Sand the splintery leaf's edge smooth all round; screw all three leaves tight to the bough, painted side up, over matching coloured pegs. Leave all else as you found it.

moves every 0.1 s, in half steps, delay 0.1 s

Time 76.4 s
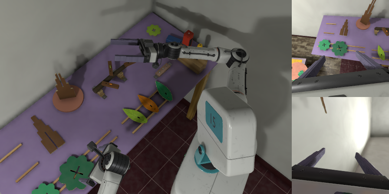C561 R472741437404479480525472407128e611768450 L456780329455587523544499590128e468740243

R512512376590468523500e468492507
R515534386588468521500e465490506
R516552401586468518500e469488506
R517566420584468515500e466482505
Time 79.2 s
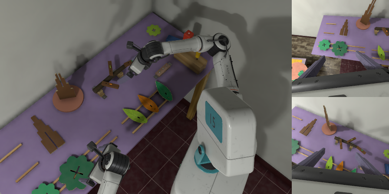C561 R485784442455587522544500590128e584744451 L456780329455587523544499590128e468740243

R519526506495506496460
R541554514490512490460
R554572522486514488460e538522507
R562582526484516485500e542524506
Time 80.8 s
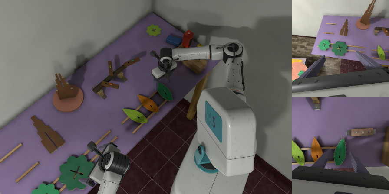C561 R532843460500600501581500559076e605760452 L456780329455587523544499590128e468740243

R500500500500500500500
hold
R500502500
R499516496500502500500
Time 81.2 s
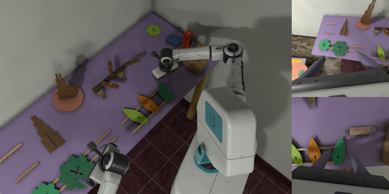C561 R533845461501600501581499559076e605760452 L456780329455587523544499590128e468740243

R500534493
R498542491498504501500
R500540493
R501526494
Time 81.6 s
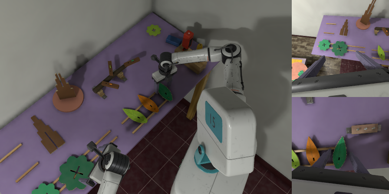C561 R532852459500600500582500557076e603761452 L456780329455587523544499590128e468740243

R500514497
hold
R500510500500500500478
hold
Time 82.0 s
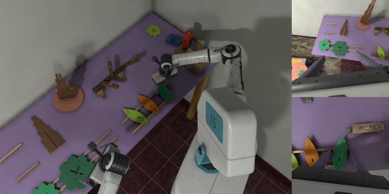C561 R532854459499600500583501556075e603762452 L456780328455586523544499590128e468740243

hold
hold
hold
hold
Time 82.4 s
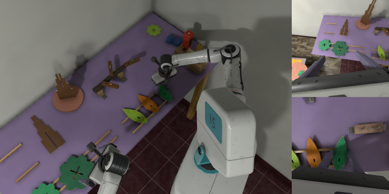C561 R531854458498600499582502557057e603762452 L456780328455587523544499590128e468740243

R509506506501502494496
R509494506
R508478504
R502450499
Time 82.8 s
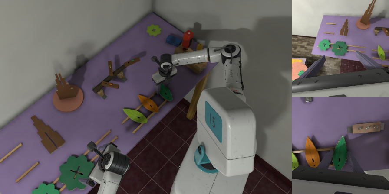C561 R532853459500600500583500556057e603762452 L456780329455587523544499590128e468740243

R500436497
R500456500
hold
hold
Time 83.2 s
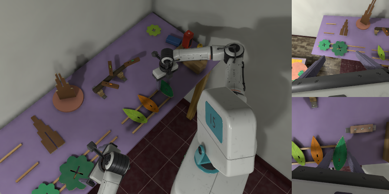C561 R533843459500600500583500556057e606760452 L456780329455587523544499590128e468740243

hold
R488486477
R476470451e484488502 Le500500500
R467458432e472484503
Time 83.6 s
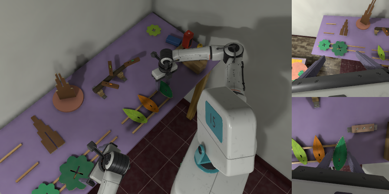C561 R531841455500600500583500556057e605760452 L456780329455587523544499590128e468740243

R464454425e465484504
R466460435
R477470452
R488484474
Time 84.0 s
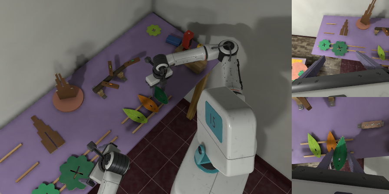C561 R523832441500600500583500556057e598757453 L456780329455587523544499590128e468740243

hold
hold
hold
hold
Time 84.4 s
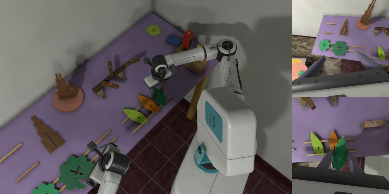C561 R523830439500600500583500556057e596756453 L456780329455587523544499590128e468740243

B499500500
B491500500
R500500500 B478500500
R503498498501500502500 B468500500
B470500500
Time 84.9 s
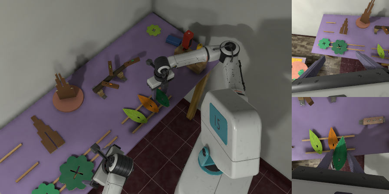C561 R528831436501600500583500556057e600756451 L461780326456587523544499590128e472740241

B483500500
B500500496
B515500488
B528500477
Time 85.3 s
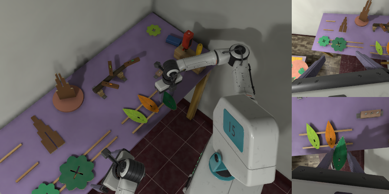C561 R534830434499600500583500555057e608756447 L467779324455586523545499589128e479740238

B538499467
R500502503 L498502504 B547498458
B554497452
B559497447
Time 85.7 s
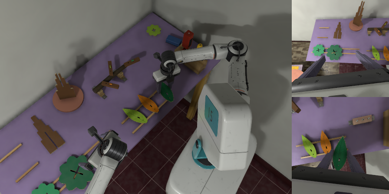C561 R533830448500600500589500546057e607756452 L453780347458586528555499584128e459740256

B562497444
B562497444
B560497446
B556497449
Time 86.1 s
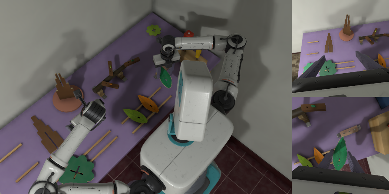C561 R533830470500600500595500530057e608756461 L438780384464587535568499573128e428740294

B550497454
B542498462
B531499472
B519500482
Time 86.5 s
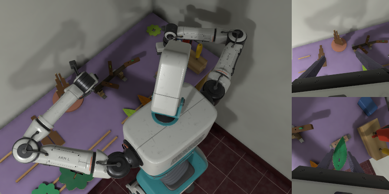C561 R537831487500600500599500517057e610756469 L431780415469587539577499563128e408740329

R500498497 L501498494 B508500493
hold
R499498498 L500498497
hold
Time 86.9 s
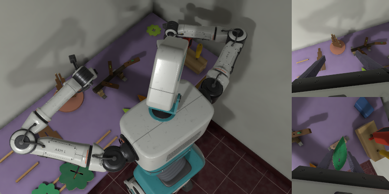C561 R538830490500600500599500515057e610756470 L430780419470587540579499562128e404740337

hold
hold
hold
R477486480495488504500 L516506508498506477460
R452472456490474510500 L533512518493514450460
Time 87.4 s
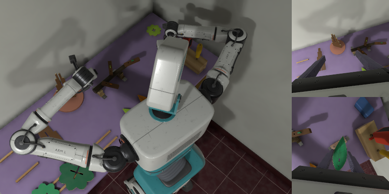C561 R538830490500600500599500515057e610756470 L430780419470587540579499562128e404740336

R434462439485466514500 L541514522488518431460
R424458429483460518500 L551512524487522420500
R422454426484458519500 L555508526488522417500
R421452424484458522500e461490514 L555504524485522416500
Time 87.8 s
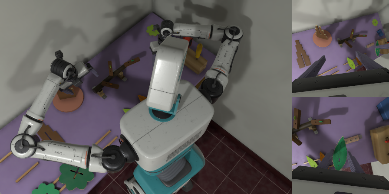C561 R524823477491599490592512538057e604755473 L439782424520592533577465553128e402749336

R419452426485458524500e458490514 L554500522483524418500
R420452427486460525500e457490512 L548498521481524422460
R420452427489460528500 L539496518484520435460
R422452426490460530500 L527494512488514451460
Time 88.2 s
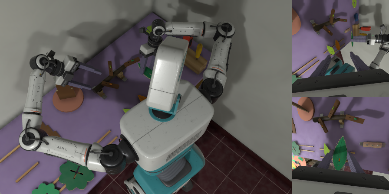C561 R506812461480595475571532563057e595753476 L451783429576564513552429548073e404762348

R422452426492462529500 L514496505492508473468
R420450427493464530500 L504500502
R422450426492464533500e449498506
R426452428494466535500
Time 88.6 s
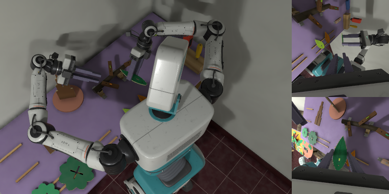C561 R489801444470587461540549578057e583753479 L455782430589545504537421549020e407768356

R437460442496472528500
R453470458498480521500
R475484476498490511500
R494496495498498504500
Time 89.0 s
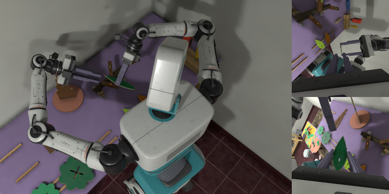C561 R475792431462578451511556582057e572753479 L455782430589545504538421549020e407768355

hold
hold
L531516502
R500500500 L564534502
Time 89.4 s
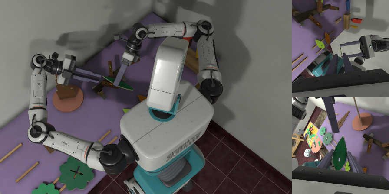C561 R474791430461577450509557581057e572754479 L455782430589545504538422549020e407768355

L575538504
L572538503e502518496
L574540502
L570536503
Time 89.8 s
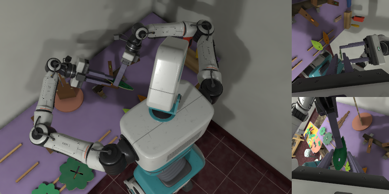C561 R474791430461577450510557581057e572754479 L470790431589545504538422549020e407773355

L550526503
L527514502
L510506500
L503502500
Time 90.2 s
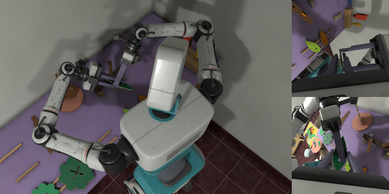C561 R474791430461577450510557581057e572754479 L481796432589545504538422549020e408776356

L500500500
L500498500500500500480
hold
hold
hold
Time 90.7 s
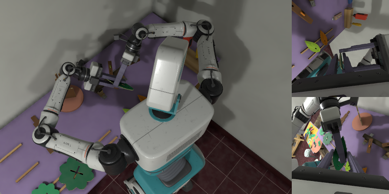C561 R474791430461577450510557581057e572754479 L482796432589545504538422549020e408776356

hold
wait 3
R501498502500500500525
hold
hold
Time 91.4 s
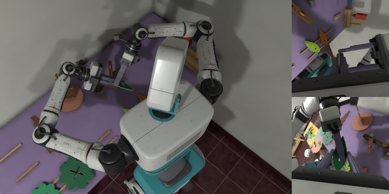C561 R474792430461577450509558581057e572754479 L482796432589545504538421549003e408776356

hold
L500500500
hold
R508482511
R527450532
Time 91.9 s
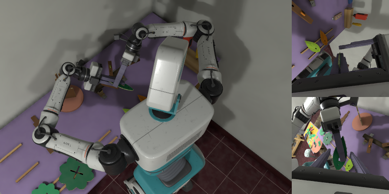C561 R474791430461577450510558581082e573754479 L482796432589545504538422549003e408776356

R529446536
R515472516
R502494503
hold
